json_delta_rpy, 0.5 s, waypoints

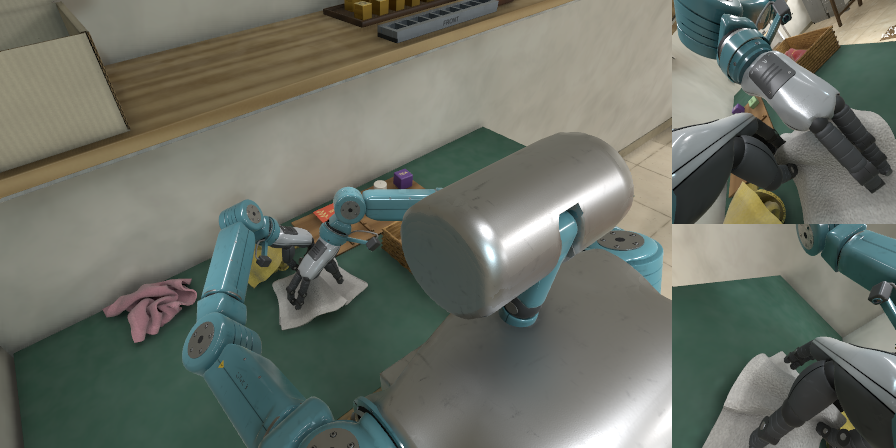R 515 30 49, 0 1 -100, 0 100 1, 96, tips 15 -12 123, 21 106 124, 4 106 125. L 592 29 68, 0 -1 -100, 0 100 -1, 5, tips 16 -39 123, 21 -60 125, 4 -58 124. Base. Camera -37 298 794, 64 -38 -66, -55 -83 -6

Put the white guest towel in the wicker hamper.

{"right": {"position": {"x": 5.9, "y": 1.0, "z": -28.3}, "rotation": {"roll": 0.0, "pitch": -0.1, "yaw": 0.0}, "thumb": {"thumb_x": 0.1, "thumb_y": -0.2, "thumb_z": -0.1}, "index": {"index_x": -0.1, "index_y": -0.1, "index_z": 0.0}, "middle": {"middle_x": -0.1, "middle_y": 0.2, "middle_z": 0.0}}, "left": {"grip": 0.00, "thumb": {"thumb_x": 1.0, "thumb_y": -12.9, "thumb_z": -5.0}, "index": {"index_x": -0.8, "index_y": 11.8, "index_z": -4.2}, "middle": {"middle_x": 0.2, "middle_y": 2.5, "middle_z": -1.0}}, "base": {"forward": 0.0, "left": -0.1, "turn_left": 0.0}}
